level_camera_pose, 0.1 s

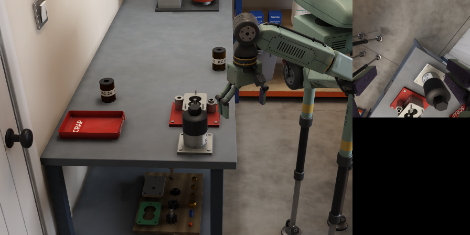R 165 742 1243, 0 100 0, -89 0 -46, 120. Base. Camera 916, -2 52 85, 100 4 0
R541685561500600500411500454120 B500500500

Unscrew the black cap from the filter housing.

R534686564500600500401500488120
